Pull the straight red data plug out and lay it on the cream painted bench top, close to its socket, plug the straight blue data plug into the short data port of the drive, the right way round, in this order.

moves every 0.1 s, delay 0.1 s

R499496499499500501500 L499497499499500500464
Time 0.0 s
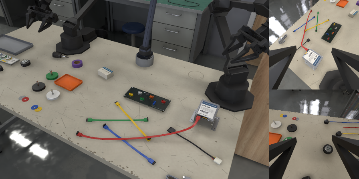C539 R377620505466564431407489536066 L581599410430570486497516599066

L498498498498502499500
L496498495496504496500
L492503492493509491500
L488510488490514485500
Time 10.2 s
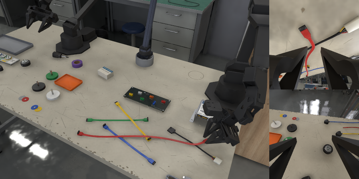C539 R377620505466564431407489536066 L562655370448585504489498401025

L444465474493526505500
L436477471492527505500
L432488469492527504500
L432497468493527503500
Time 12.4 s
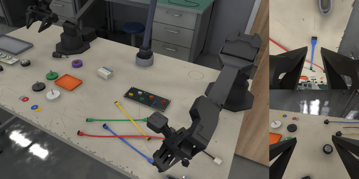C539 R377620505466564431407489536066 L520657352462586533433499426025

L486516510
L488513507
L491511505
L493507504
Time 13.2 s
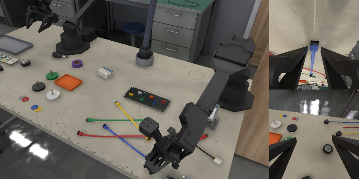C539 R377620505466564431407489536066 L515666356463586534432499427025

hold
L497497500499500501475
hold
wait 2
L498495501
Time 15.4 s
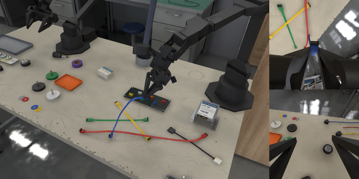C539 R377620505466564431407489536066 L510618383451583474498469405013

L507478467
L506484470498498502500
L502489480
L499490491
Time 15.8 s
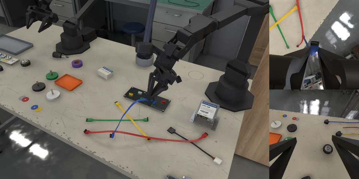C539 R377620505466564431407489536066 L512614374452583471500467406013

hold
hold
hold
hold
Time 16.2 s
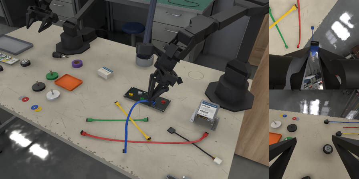C539 R377620505466564431407489536066 L512614374451583471500467406013

hold
hold
hold
hold
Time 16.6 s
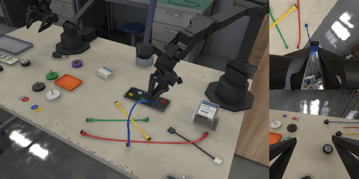C539 R377620505466564431407489536066 L512614373451583471500467406013

hold
L506486499500496503500
L516482499502490503500
L531477499506480504500
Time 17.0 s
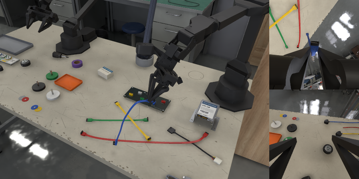C539 R377620505466564431407489536066 L513614373452583471504469405013

L545474500509471506500
L556478500511464508500
L561484500511460509500
L562494500511459509500
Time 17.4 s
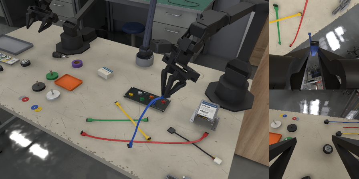C539 R377620505466564431407489536066 L529610373459585466541483410013

L559503502509461509500
L551517504506467507500
L541528507503475506500
L529540511501483504500
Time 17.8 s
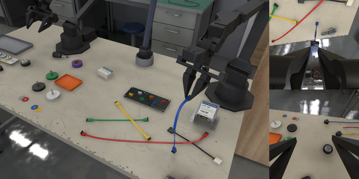C539 R377620505466564431407489536066 L546616375469586460575496434013

L522548513499489503500
L517554514498492501500
L515557514498494501500
L515554514498495501500
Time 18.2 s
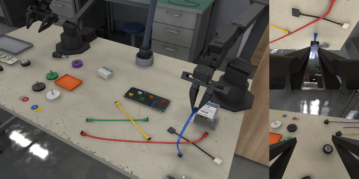C539 R377620505466564431407489536066 L553635379473586457583498444013

L515549514498496500500
L513539515499497500500
L510529515
L507517513498500500500
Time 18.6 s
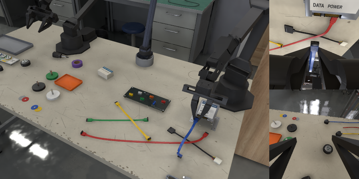C539 R377620505466564431407489536066 L558649384475586455586498449013

L504508510498501501500
L502501507498501501500
L501497504498501501500
L501495502
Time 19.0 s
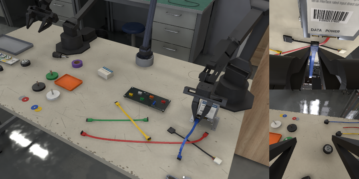C539 R377620505466564431407489536066 L559652387476586455586497449013

hold
hold
hold
hold
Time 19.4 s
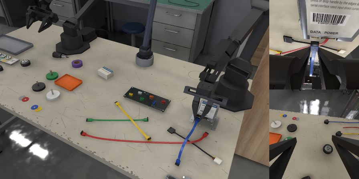C539 R377620505466564431407489536066 L560652387476586454586497449013

hold
hold
hold
hold
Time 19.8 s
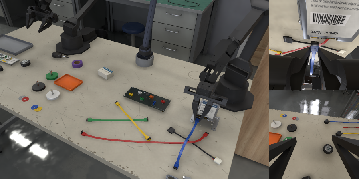C539 R377620505466564431407489536066 L560652387476586454586497449013

hold
hold
L499496501
L500496502498500501500
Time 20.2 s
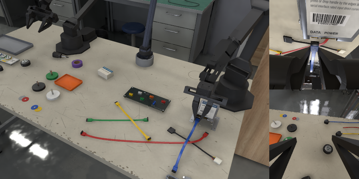C539 R377620505466564431407489536066 L560652387476586454586497449013

L501496504
L502496505
L502496505
L501496504
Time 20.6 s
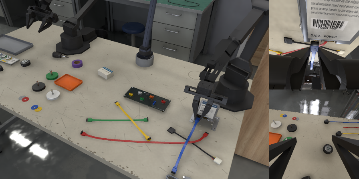C539 R377620505466564431407489536066 L560652388476585454586497449013

hold
L501497501
hold
hold
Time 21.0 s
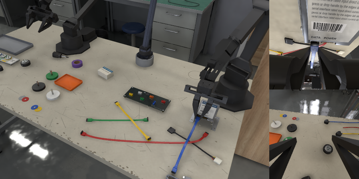C539 R377620505466564431407489536066 L561652389476585453586497449013

L502499503500500500500
L503501505501500499500
L505503507
L506504508502499498500
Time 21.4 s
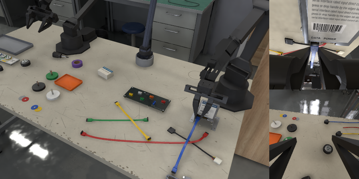C539 R377620505466564431407489536066 L561652389476585454586497450013

L507505510
L508506510
hold
hold
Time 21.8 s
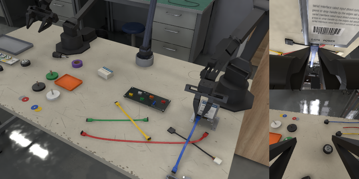C539 R377620505466564431407489536066 L561652390476585453587497450013

L506506508
hold
hold
L501501502501500499500
L497496498499500501500
L496495497
L496495496499500502500
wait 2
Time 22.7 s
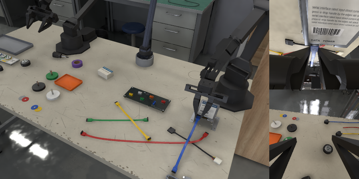C539 R377620505466564431407489536066 L561652390476585453586497450013

L496495497
L497495497499500501517
hold
hold
hold
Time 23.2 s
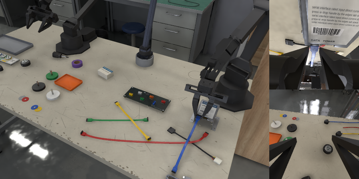C539 R377620505466564431407489536066 L561652390476585453586497450028

L497494498
L497490499499500502500
L496483500498501502500
L497473504
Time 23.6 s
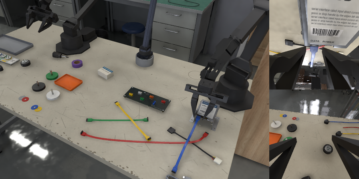C539 R377620505466564431407489536066 L562651391476585454586497450030

L499463507
L501454509500500501500
L503446510501500500500
L503441510503499499500
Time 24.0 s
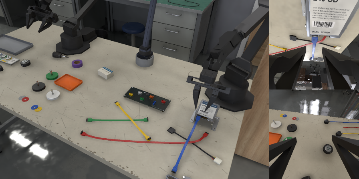C539 R377620505466564431407489536066 L563640393477586454586496449030

L502440510503499499500
L501448508
L500459505501500500500
L499472502
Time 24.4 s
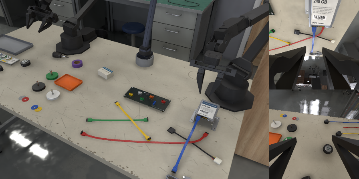C539 R377620505466564431407489536066 L564627396480588457586495449030

hold
hold
hold
hold
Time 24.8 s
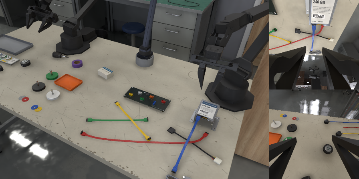C539 R377620505466564431407489536066 L564623397481588458586495449030

hold
hold
hold
hold
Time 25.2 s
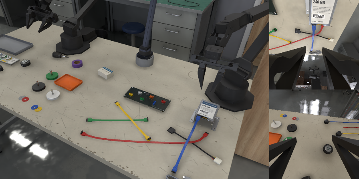C539 R377620505466564431407489536066 L564623397481588458586495449030

hold
hold
hold
hold
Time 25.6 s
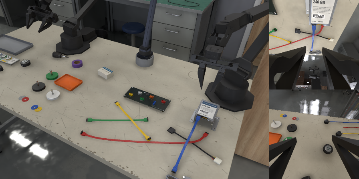C539 R377620505466564431407489536066 L564623397481588458586495449030

done
